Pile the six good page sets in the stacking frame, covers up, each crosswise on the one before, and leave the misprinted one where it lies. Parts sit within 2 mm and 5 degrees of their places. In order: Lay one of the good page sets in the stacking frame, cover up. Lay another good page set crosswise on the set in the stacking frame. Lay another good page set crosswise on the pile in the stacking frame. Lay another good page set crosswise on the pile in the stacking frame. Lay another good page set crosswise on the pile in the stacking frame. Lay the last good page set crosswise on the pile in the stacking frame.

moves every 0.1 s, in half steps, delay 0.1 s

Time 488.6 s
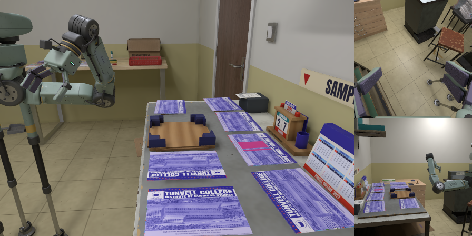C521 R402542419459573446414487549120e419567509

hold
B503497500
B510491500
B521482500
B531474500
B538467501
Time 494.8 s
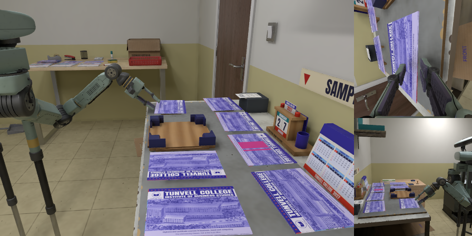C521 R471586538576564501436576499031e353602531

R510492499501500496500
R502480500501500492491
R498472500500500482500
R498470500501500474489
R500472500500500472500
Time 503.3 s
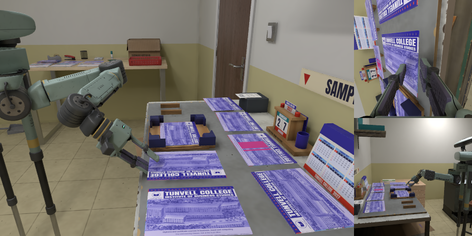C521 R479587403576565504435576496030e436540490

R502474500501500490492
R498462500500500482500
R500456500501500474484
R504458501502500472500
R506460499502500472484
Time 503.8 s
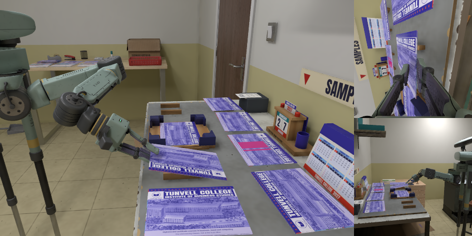C521 R481579403585553505447585497013e435536490

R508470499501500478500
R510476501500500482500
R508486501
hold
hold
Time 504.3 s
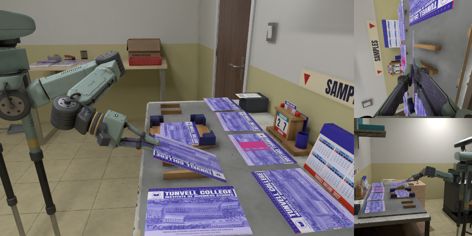C521 R483573403592539505461592498002e435532488

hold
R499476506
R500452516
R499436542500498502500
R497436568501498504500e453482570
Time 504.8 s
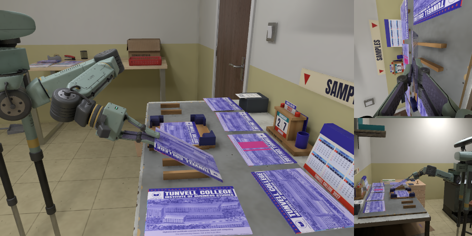C521 R483567405592540505460592498004e433530490

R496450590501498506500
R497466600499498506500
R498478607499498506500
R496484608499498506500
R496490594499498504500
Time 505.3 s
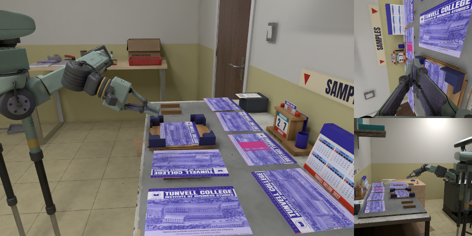C521 R482557427589544506456590497000e416529513

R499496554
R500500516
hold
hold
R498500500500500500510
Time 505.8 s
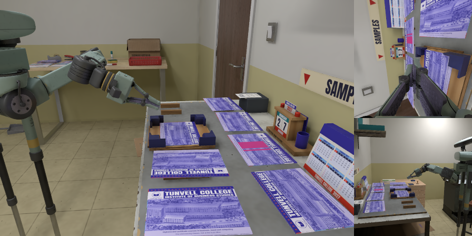C521 R482555439589546507454589496000e406532523

R495500495500500500518
R490504487499500504500
R483512474499502506523
R478526451499502510500
R473542430500502516509
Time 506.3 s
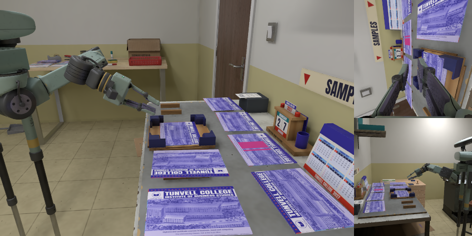C521 R479557436587548506452588496024e407531522

R472550418500502518500
R473554412499504520500
R479554415500504518500
R484548419500502514500
R491538430499502510500
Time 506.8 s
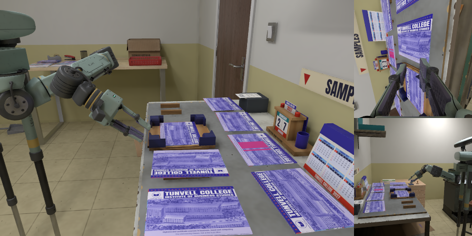C521 R473569416580560504440580497028e424529504

R499526447
R502514472
hold
R498500500
hold
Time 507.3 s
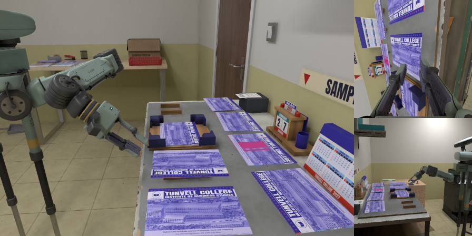C521 R472575405577564503436577497028e432530493

R502504500
R510518499500500502500
R520536501
R526546501
R530544502
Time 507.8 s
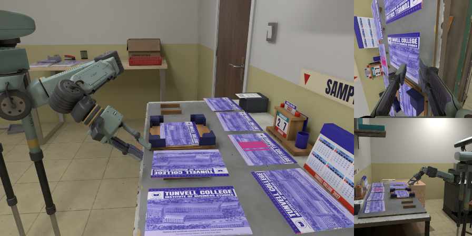C521 R475580405576565503435576497028e432532493

R532536502
R532528502
R528518502
R522508501
R510490499501500496500
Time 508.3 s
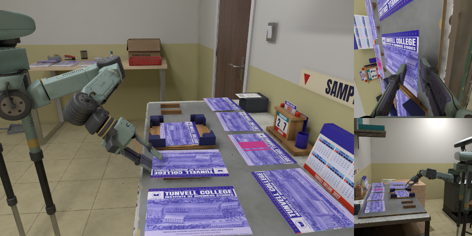C521 R482587406576565503435576497028e434537493

R502474500501500490494
R498464500500500482500
R500460500501500476485
R502460500502500472500
R506462501502500472483
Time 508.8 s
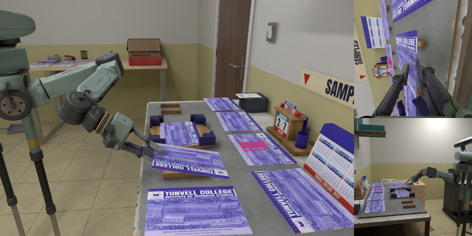C521 R483580405585553503447585498014e433533493

R508470499501500476500
R510478499500500482500
R506488499
R502496500
hold
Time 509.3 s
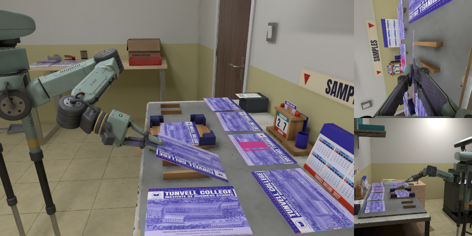C521 R485574405592540504460592498002e433530491

hold
R499476504
R499448510
R498426530500498500500
R497420552500496502500
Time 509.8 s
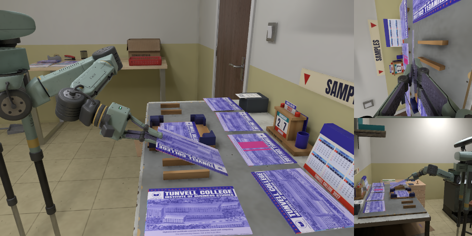C521 R485567407592540504460592498002e431528493

R494436576499496504500e442486575
R494454594499498506500
R494474606499498506500
R494486610499496506500
R492494610501496504500
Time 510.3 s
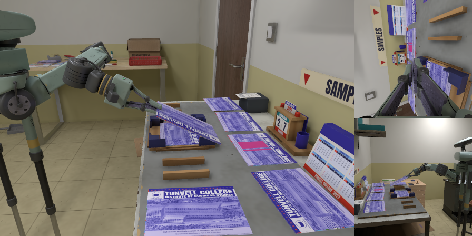C521 R483554429589544505456590497002e415525513

R492498610501496504500
R492500606499496504500
R495502604499498504500
R495504584
R496506564
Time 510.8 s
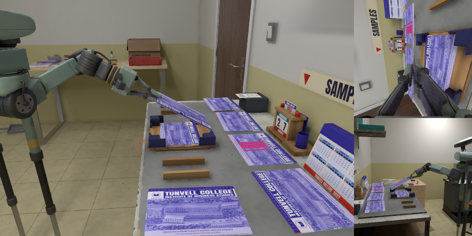C521 R481554455587548507452588496002e390533532

R498504534
R498500512500498500500
hold
hold
R500518498
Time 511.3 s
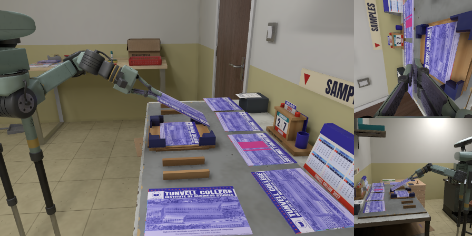C521 R481554463587548508452588495002e382537536

R500534498502500500500
R500542498
R500540500
R500534500
R500526500500500500510
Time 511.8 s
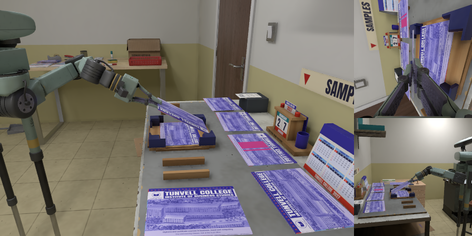C521 R481562463587548508452588496002e383540537

R500514500
hold
hold
R498504500500500502500
R490522499499500508500
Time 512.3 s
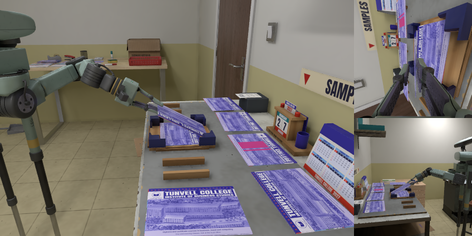C521 R481566463587548508452588496016e384542537

R480544499498500516500
R476560499497500520500
R476566497497500522500
R482564498499500522500
R488554498499500520500
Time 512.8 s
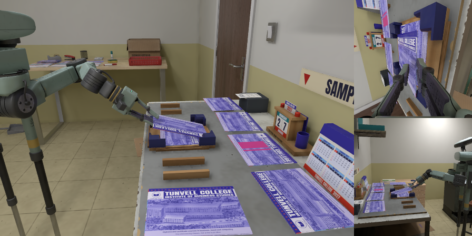C521 R476579463579561507439579494016e383544537

R492538499498500514500
R494524499499500508500
R494510499499500504500
R490502499
R488498498
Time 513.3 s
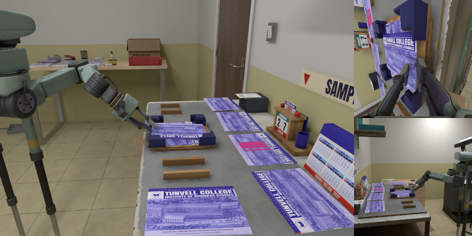C521 R474586463573568507433574494016e385546537

R486496500
hold
hold
hold
R504478502500500500504
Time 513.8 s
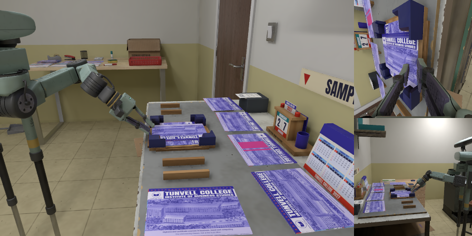C521 R472585463573568507432574494016e383545537

R511456507500500500508
R538446519500500502500
R565452529500502502503
R586464535500504502500
R592476540500504500500
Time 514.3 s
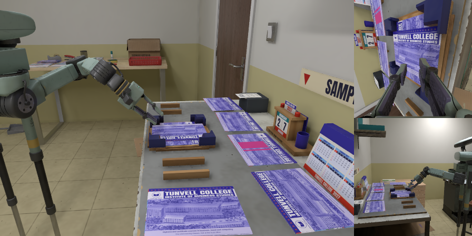C521 R481575467572569506432573495027e384541537

R596484541500504500500
R596492541
R598496541500504500500
R596498541500504500503
R594500538
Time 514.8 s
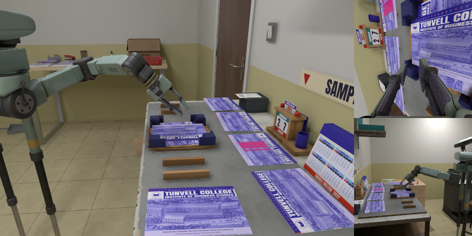C521 R504572476572570504430572497027e393542533

R594504536500502498505
R596508537
R592512536
R575512528500500500500
R554510519
